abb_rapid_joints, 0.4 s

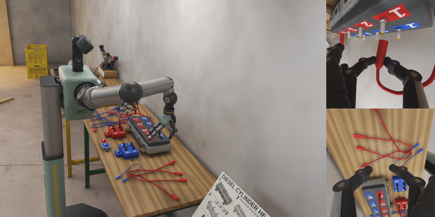R joints 144 62 -139 109 -84 21 -47, 460 -418 293, -1 -1 -100, -100 10 1, 33, tips 0 -26 145, 23 102 129, 0 25 146, -23 102 129. L joints 69 87 -105 129 5 -1 -25, 499 212 200, 65 -65 -39, 71 70 0, 10, tips 0 13 143, 23 -78 145, 0 -15 145, -23 -77 145. Torso joints 829. Base. Camera -190 -1624 1026, 42 82 -38, 90 -42 9
T_ROB_R: MoveAbsJ [144.0,62.1,-139.1,109.1,-84.0,21.3,-46.7], vmax, fine, tool0;
T_ROB_R: g_MoveTo 33.2;
T_ROB_R: Set_thumb [0.0,-26.1,144.6];
T_ROB_R: Set_index [23.0,102.0,129.0];
T_ROB_R: Set_middle [0.0,24.8,146.2];
T_ROB_R: Set_ring [-23.0,102.0,129.4];
T_ROB_L: MoveAbsJ [68.7,87.0,-105.4,129.2,5.1,-1.0,-24.8], vmax, fine, tool0;
T_ROB_L: g_MoveTo 9.9;
T_ROB_L: Set_thumb [0.0,13.0,143.3];
T_ROB_L: Set_index [23.0,-77.5,145.1];
T_ROB_L: Set_middle [0.0,-14.6,145.3];
T_ROB_L: Set_ring [-23.0,-77.5,145.0];
Set_torso [829.4];
Set_base [0.0,0.0,0.0];

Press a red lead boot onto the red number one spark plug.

T_ROB_R: Set_thumb [0.0,-26.8,144.2];
T_ROB_R: Set_index [23.0,101.6,129.6];
T_ROB_R: Set_middle [0.0,24.9,146.2];
T_ROB_R: Set_ring [-23.0,102.3,129.1];
T_ROB_L: MoveAbsJ [69.2,83.1,-104.2,127.8,4.1,-4.0,-23.4], vmax, fine, tool0;
T_ROB_L: g_MoveTo 0.0;
T_ROB_L: Set_thumb [0.0,-25.0,115.8];
T_ROB_L: Set_index [23.0,-78.1,145.3];
T_ROB_L: Set_middle [0.0,38.7,98.3];
T_ROB_L: Set_ring [-23.0,-77.2,145.1];
